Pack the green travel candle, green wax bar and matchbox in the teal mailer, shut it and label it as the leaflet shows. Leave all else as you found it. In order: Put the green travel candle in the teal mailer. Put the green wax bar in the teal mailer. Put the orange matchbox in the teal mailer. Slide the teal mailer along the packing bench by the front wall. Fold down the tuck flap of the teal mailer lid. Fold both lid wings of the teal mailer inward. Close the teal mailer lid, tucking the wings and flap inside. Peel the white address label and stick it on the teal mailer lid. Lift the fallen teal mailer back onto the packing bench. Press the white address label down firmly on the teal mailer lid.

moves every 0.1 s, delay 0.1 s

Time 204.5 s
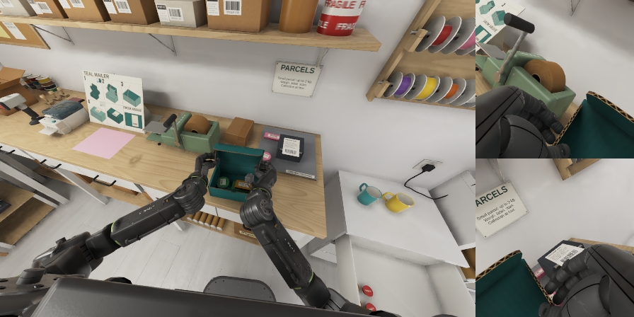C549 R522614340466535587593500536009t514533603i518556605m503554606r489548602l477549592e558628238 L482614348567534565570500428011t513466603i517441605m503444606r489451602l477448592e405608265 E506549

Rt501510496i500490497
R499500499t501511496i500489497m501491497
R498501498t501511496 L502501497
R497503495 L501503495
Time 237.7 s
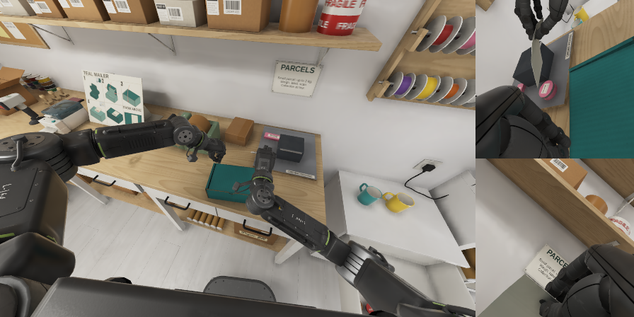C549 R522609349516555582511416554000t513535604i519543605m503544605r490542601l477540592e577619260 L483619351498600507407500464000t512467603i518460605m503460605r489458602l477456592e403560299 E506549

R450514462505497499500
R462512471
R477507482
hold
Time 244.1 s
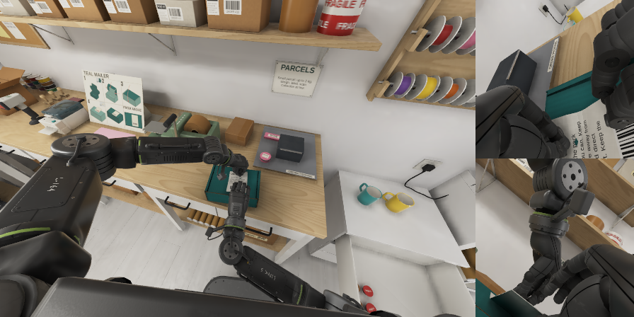C549 R502627323513550586508413549021t514521605i518555605m503555605r490555602l477556592e562628237 L504633345498600507407500464000t511463604i517460604m504459605r489458602l477456592e418567307 E506549

R554472480t498493499i500508500m500508500r500508500l500508500e543493468
R562470487t499487499i500513500m500513500r500512500l500513500e550488476 Li500506498
R565469500t500483500i500516500m500517500r500512501l500514500e554484487
R566469509i500514500m500514500r500514500l500513499e554481496
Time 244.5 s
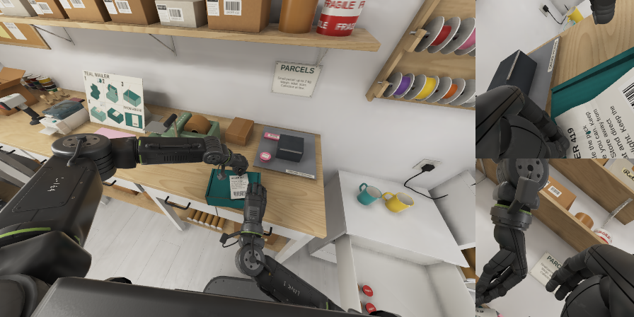C549 R516619317513550585508414550034t512515604i518562605m503562605r490562602l477564592e574627229 L504633346497600507407500464000t510463603i517460604m504458605r489458602l477456592e418567308 E506549

R564469514501501500500e553478501 Lt504488495
R561471515e550476503
R551476514e542477503
R539481510
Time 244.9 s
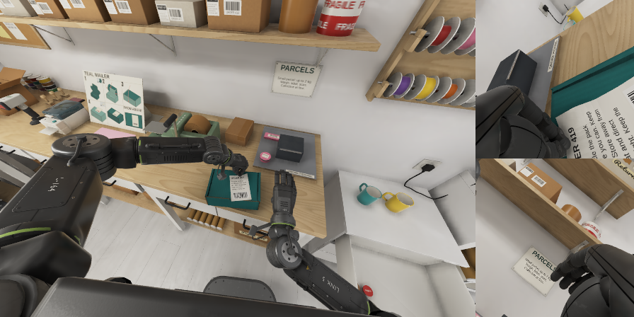C549 R536610321513550585508414550060t512503605i518576605m503575605r490575602l477577591e591620228 L504633345497600507407500464000t510463603i518461605m504458605r489458602l477456592e418567308 E506549

R523488506
R512494503
hold
hold
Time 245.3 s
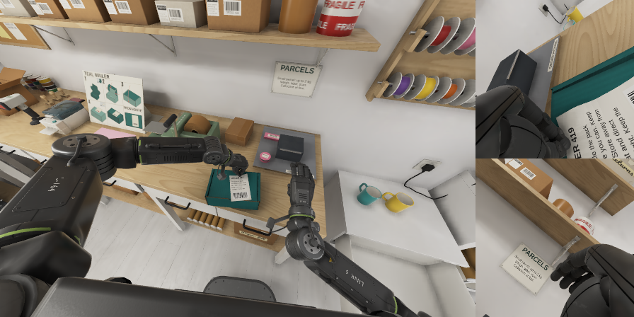C549 R546606323513550586508413549060t512503605i518576605m503576605r490576602l477577591e599615229 L504633345497600507407500464000t510463603i518461605m504458605r489458602l477456592e418567308 E506549

hold
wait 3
R500501501
hold
hold
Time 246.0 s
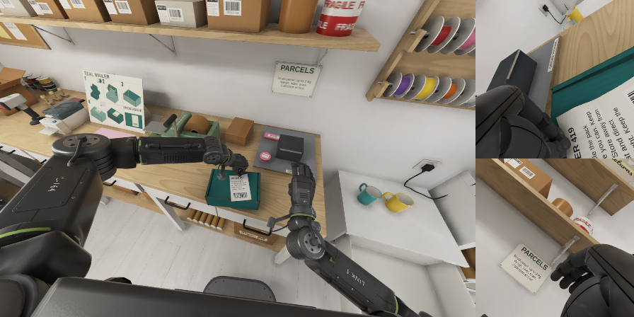C549 R547606323513550586508413549060t512503605i518576605m503576605r490576602l477577591e599615229 L504633345497600507407500464000t510463603i518461605m504458605r489458602l477456592e418567308 E506549

hold
L499506489500499500500
L498505478500497500500
L498504467499496500500
L497503461499496501500
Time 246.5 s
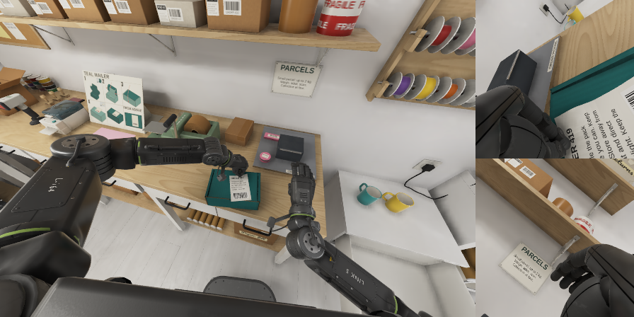C549 R546606324513550586508413549060t512503605i518576605m503576605r490576602l477577591e599615229 L504633344497600507407500463000t510462603i517461605m504458605r489458602l477456592e417567307 E506549

L496503459
L496504459
L496504460
L499504463e492508493
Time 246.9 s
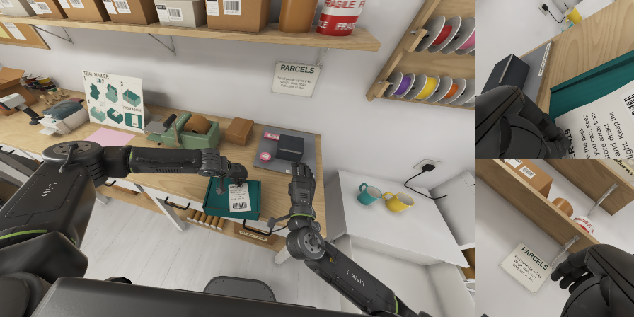C549 R546606323513550586508413549060t512503605i518576605m503576605r490576602l477577591e599615228 L503633332497600507408500460000t510462603i518461605m504457605r489458602l477456592e413570304 E506549

L508505471e503507500
L517505483
L519504500
L516504516
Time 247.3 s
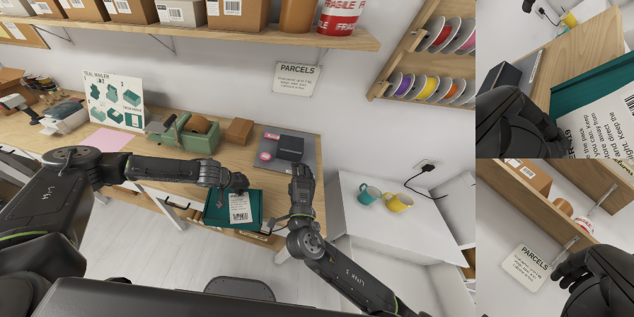C549 R546606323513550586508413549060t512503605i518576605m503576605r490576602l477577591e599615228 L504634323497600507408500460000t510462603i518461604m504458605r489458602l477456592e412572303 E506549

L511503529
L508503535
L505503538
L503502538
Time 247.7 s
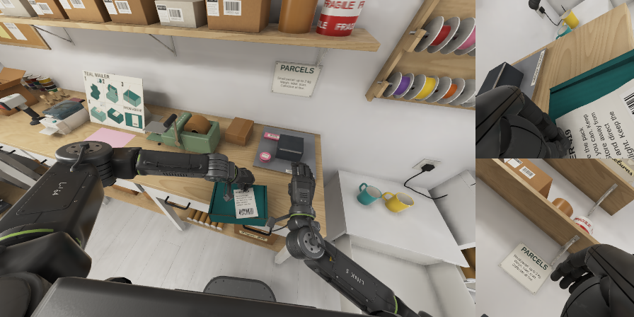C549 R546606324513550586508413549060t512503605i518576605m503576605r490576602l477577591e599615229 L509633329496600506408499460000t511463603i518461605m504458605r489458602l477456592e417571307 E506549

L499502538
L495502535
L485502527e497494500
L475502517e485492495
